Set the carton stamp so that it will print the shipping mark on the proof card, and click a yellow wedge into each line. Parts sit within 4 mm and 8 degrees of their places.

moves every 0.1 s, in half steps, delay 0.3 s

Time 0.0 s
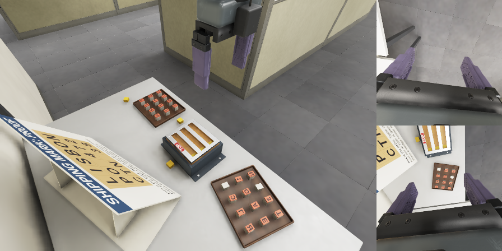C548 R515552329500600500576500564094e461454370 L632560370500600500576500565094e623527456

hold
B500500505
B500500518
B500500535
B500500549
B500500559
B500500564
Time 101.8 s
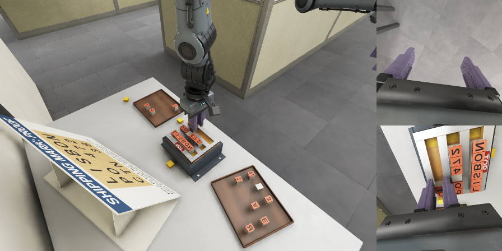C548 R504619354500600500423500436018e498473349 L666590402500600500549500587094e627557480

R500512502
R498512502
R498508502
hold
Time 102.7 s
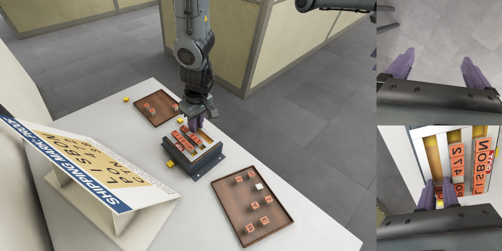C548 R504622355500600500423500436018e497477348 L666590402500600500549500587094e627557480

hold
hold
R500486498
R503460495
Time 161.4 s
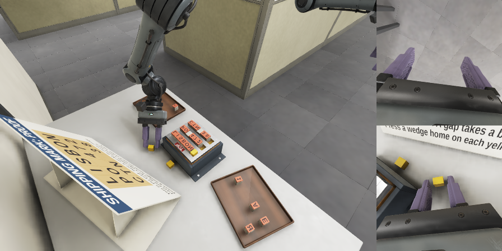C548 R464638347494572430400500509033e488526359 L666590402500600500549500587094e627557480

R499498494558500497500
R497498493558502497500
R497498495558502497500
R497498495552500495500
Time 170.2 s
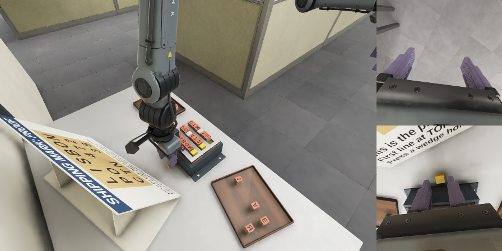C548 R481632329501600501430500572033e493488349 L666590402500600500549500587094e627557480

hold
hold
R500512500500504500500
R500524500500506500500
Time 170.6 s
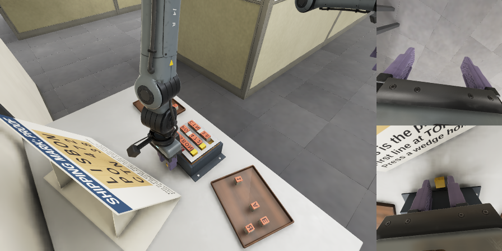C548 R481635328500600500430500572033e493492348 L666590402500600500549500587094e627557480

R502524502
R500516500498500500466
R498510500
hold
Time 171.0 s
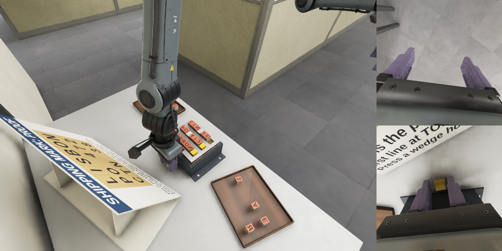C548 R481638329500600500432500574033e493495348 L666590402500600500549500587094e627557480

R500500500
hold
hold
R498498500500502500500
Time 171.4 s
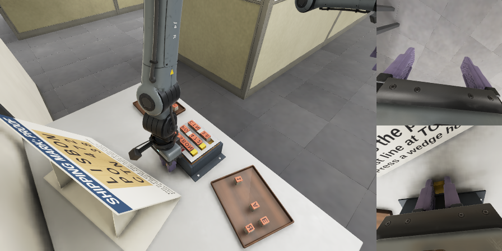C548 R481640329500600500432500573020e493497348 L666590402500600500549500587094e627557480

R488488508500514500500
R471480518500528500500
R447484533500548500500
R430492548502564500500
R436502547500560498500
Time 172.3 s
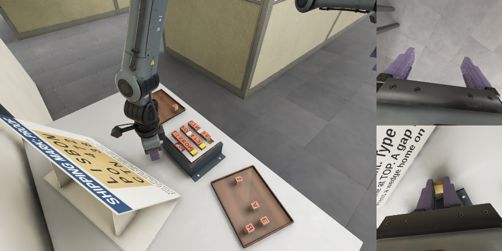C548 R467637338500600500472500596019e492496349 L666590402500600500549500587094e627557480

R500504500
hold
hold
hold
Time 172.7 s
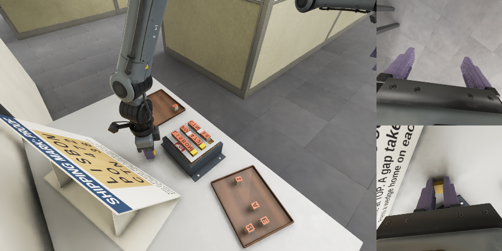C548 R463640340500600500483500599019e492500349 L666590402500600500549500587094e627557480

R500496500
R500478500
R500462500500508502500
R500468498500536510500
R502486498502564519500
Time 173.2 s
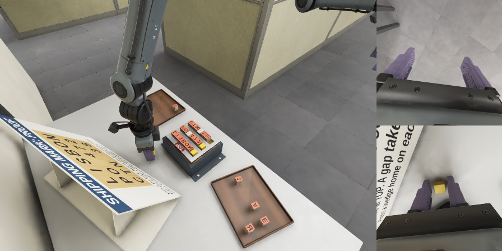C548 R463640340500600500483500599033e492500349 L666590402500600500549500587094e627557480

R504498501505582524500
R504502501508590527500
R502502500513592525500
R502500500517592524500
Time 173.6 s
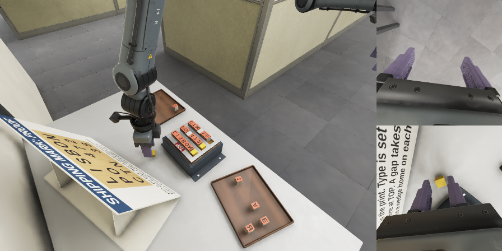C548 R463634340493600501509500600033e492492349 L666590402500600500549500587094e627557480

R502500502522592521500
R504502501523590516500
R504502501520574511500
R502500502515554505500
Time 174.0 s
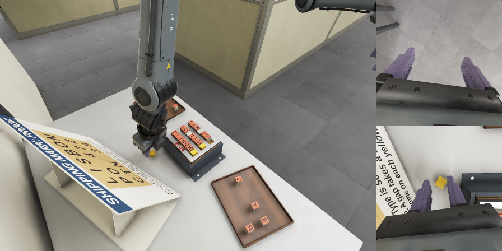C548 R464634341481596520571500570033e493495348 L666590402500600500549500587094e627557480

R500500502510528502500
R498500500504508501500
hold
R500500500
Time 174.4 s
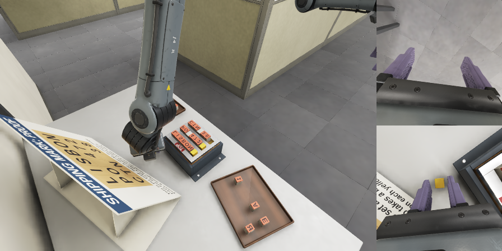C548 R465634341491590543598500520033e494505348 L666590402500600500549500587094e627557480

R500502502
R500512502
R500522502500502500500
R500522502
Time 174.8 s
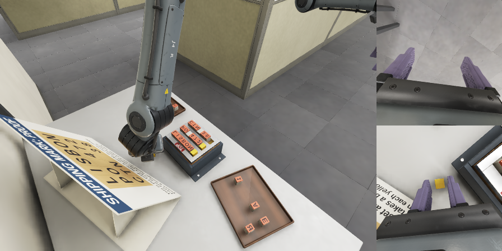C548 R465634341492589545599500517033e494506348 L666590402500600500549500587094e627557480

R500518500498502500466
R500510498
hold
hold
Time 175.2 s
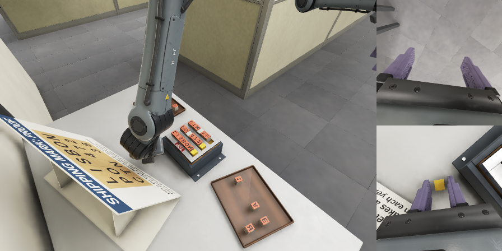C548 R465638341493589545599500516033e495510349 L666590402500600500549500587094e627557480

hold
hold
hold
hold
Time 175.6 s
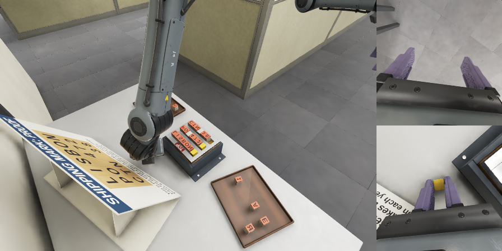C548 R465639341493589544599500515019e495511349 L666590402500600500549500587094e627557480

R500498500
R498486500488498499500
R498474498472498496500
R498474498457500492500
R500484500445500490500
R504492501439500488500e488462508 Le500502500
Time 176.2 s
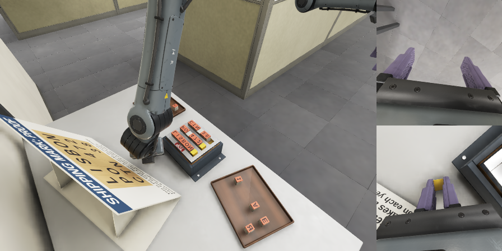C548 R465638341493591541599500516018e494507349 L666590402500600500549500587094e627557480

R504494499439500488500
R503496497437500488500
R498498498437500488500
R500502500437498488500
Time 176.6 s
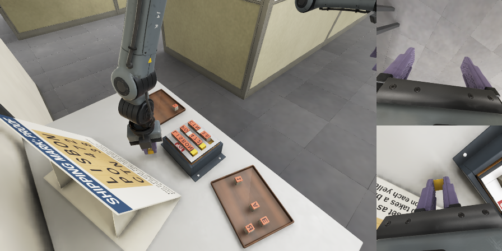C548 R465634341499600504599501517018e492493349 L666590402500600500549500587094e627557480

R500506500439498490500
R500512500445500492500
R500520500453500491500
R500526502472498496500
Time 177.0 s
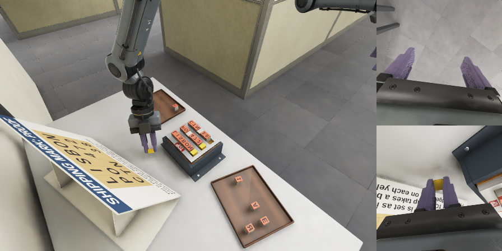C548 R465633340507590458599500517018e490504351 L666590402500600500549500587094e627557480

R502526502490498498515e490538526
R500514498496500499500
hold
hold
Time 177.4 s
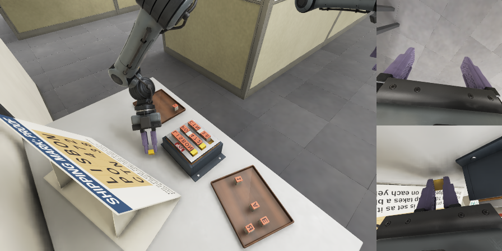C548 R465637340512572431599500517018e488527359 L666590402500600500549500587094e627557480

hold
R502502500
R502500500502500500500
R500496498510500502500
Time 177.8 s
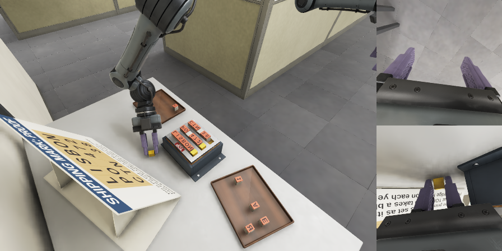C548 R465638340512570430599500517032e487528361 L666590402500600500549500587094e627557480

R501492496521500505500
R501492494538498506500
R501496496552498508500
R500498498557500509500
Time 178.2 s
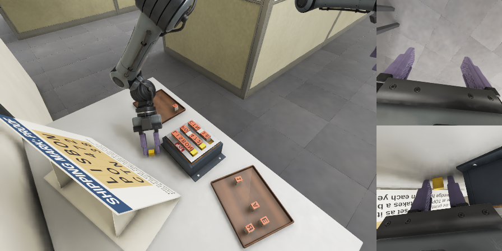C548 R465638340511573432599500517033e487526359 L666590402500600500549500587094e627557480

R500500498559500511500
R498498498557500511500
R498498498551502510500
R498502500537500508500
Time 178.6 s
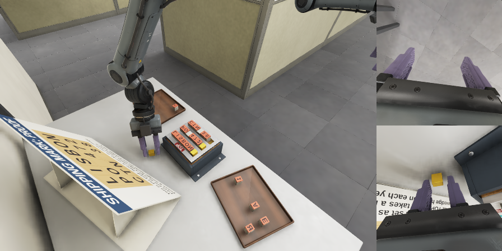C548 R465637339507592461598500518033e490506351 L666590402500600500549500587094e627557480

R500506500521500505500
R502506500
hold
hold
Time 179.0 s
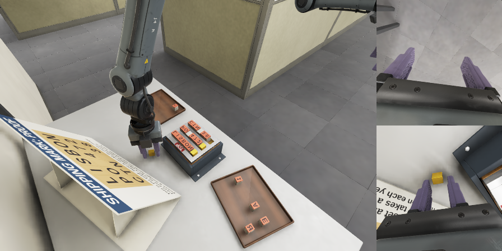C548 R465637339501600496599500517033e491497349 L666590402500600500549500587094e627557480

R498502502
R495502503502500500466
R495500503
hold
hold
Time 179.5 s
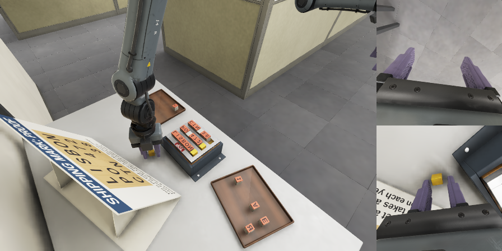C548 R465638339500600499599500517033e492497349 L666590402500600500549500587094e627557480

hold
hold
R500494500
R504470499
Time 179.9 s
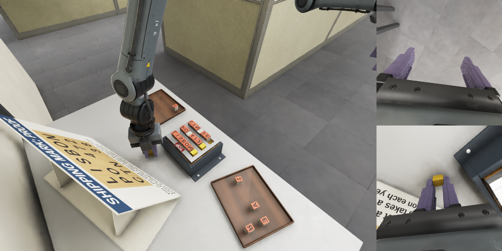C548 R465638339500600500599500517018e492498349 L666590402500600500549500587094e627557480

R513440499500496500500
R535416498500490500500
R564406500500482498500
R592420502500474498500
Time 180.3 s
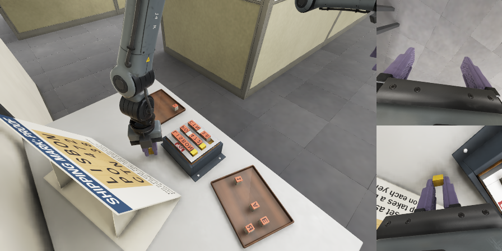C548 R465633339500600500598500517018e492495349 L666590402500600500549500587094e627557480

R610438502500468500500
R620452503502464500500
R623462501502464500500
R621482501500466500500
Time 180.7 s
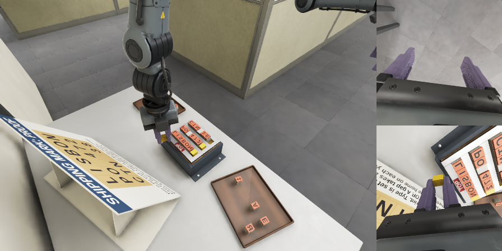C548 R481615339500600499594500533018e493473352 L666590402500600500550500587094e627557480

R613504501500468500500
R580532502500478498500
R543550501500488498500
R516546502
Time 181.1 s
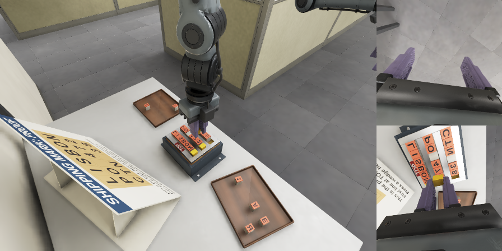C548 R508609339500600500582501557018e497465353 L666590402500600500549500587094e627557480

R504530499
R500514498
hold
hold
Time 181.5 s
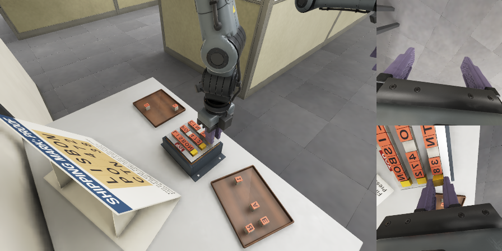C548 R517618339500600500577500564018e496475349 L666590402500600500550500587094e627557480

hold
R500504502
R499506504
R498506502
R497502497
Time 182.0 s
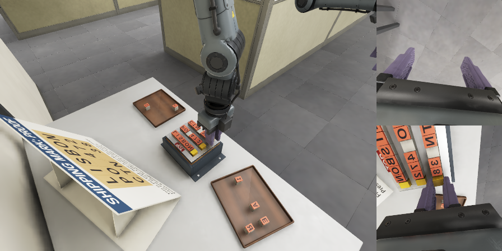C548 R517619339500600500577500564018e496477349 L666590402500600500549500587094e627557480

R495502497
hold
R498502500
R502504502
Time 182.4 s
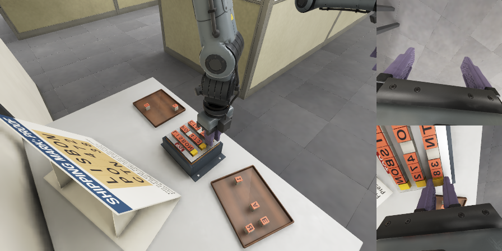C548 R516620339501600500577500564018e496477349 L666590402500600500549500587094e627557480

hold
R502502500
hold
hold
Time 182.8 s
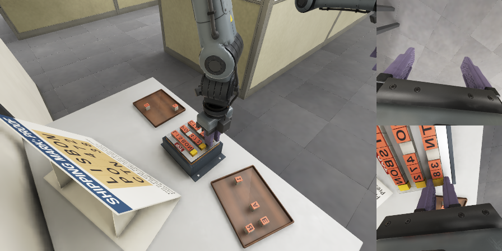C548 R516620340500600500577500564018e496478349 L666590402500600500549500587094e627557480

R502506500
R502512498
R502516498
R500516500
R500520500
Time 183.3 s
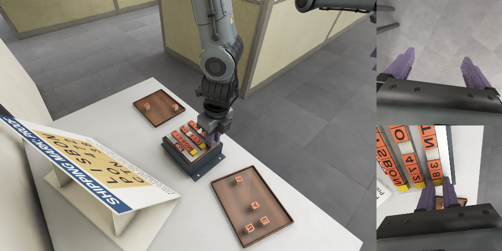C548 R516621340500600500577500564018e496479348 L666590402500600500549500587094e627557480

R500526500
hold
R500524500
R500512500
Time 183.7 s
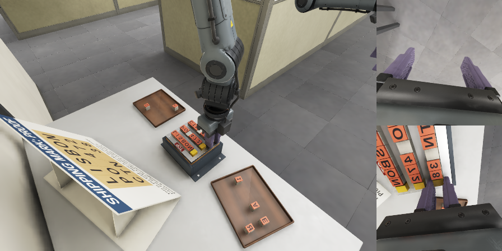C548 R517622339500600501577499564018e496480348 L666590402500600500549500587094e627557480

R500500500
R500494500
R500490500
hold
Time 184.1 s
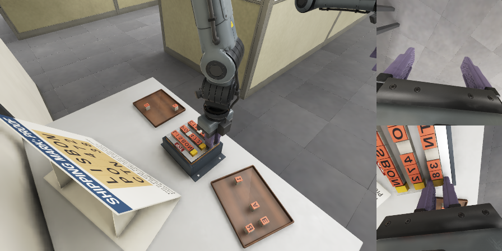C548 R517622339500600501577499564018e496480348 L666590402500600500549500587094e627557480

hold
hold
R503480503497500497500
R511464507489502493500
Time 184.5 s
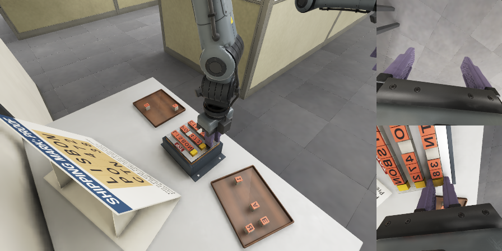C548 R517621339500600500577500564018e496479348 L666590402500600500549500587094e627557480

R527472514476510480500
R544490522460518468500
R546500525454520467500
R542506522456518469500
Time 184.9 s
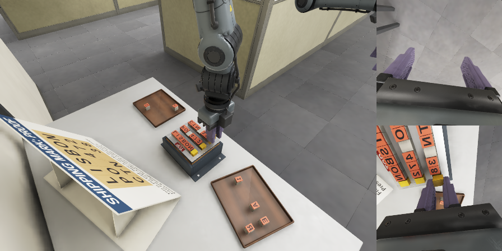C548 R519616340505600493578501562018e496474349 L666590402500600500549500587094e627557480

R539518519459516474500
R537538519458516476500
R535552518460516479500
R523564517470512487500
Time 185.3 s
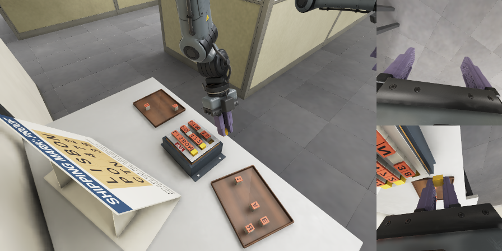C548 R528617345524589461586500551018e494481349 L666590402500600500549500587094e627557480

R511574513481508492500
R505564505491504496500
R502540502496500499515
R500520498
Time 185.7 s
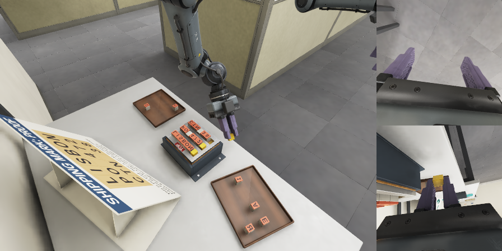C548 R535629349529573438591500542018e493515351 L666590402500600500549500587094e627557480

hold
hold
hold
R500496502507500504500
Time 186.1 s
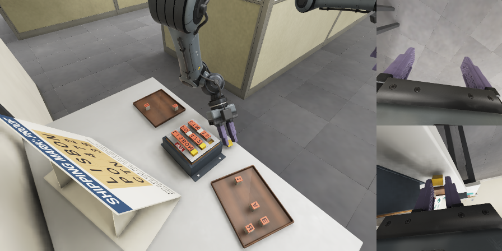C548 R535636349530570435591500542031e494527355 L666590402500600500549500587094e627557480

R500494502519500508500
R502496500528500512500
R502500502535500516500
R501502506541500518500
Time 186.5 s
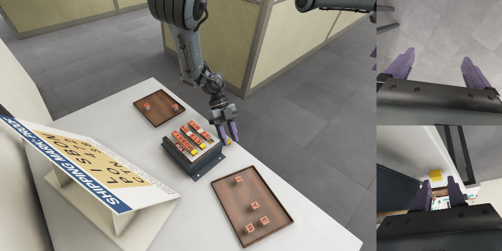C548 R535636350528574439591500542033e494525354 L666590402500600500549500587094e627557480

R497502505543500520500
R495502505543500520500
R497504505547500521500
R497506505552500524500
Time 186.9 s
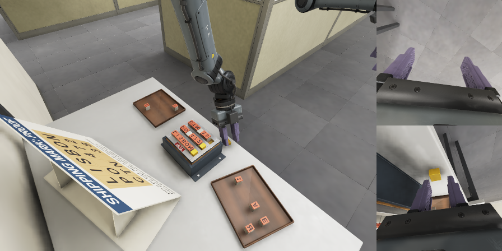C548 R535636350518590461591500542033e495508349 L666590402500600500549500587094e627557480

R495504503553500526500
R495504505555500527500
R497504505553500526500
R499504506552500524500
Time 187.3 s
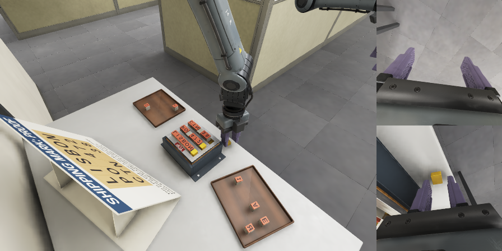C548 R535637351503600495591500542033e496501347 L666590402500600500549500587094e627557480

R501504504543500520500
R503508505526500512500
R501508504513500507500
R500504502505500503500
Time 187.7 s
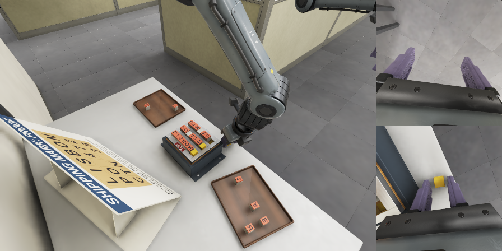C548 R534638352485593533591500542033e502511346 L666590402500600500549500587094e627557480

R500502500
hold
hold
R496500501500504500500
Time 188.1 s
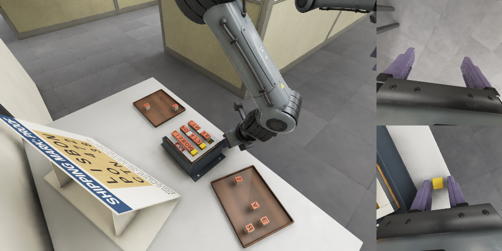C548 R534639352481589541591500542033e507519345 L666590402500600500549500587094e627557480

R493500503500506500466
R495500503500504500500
hold
hold
hold
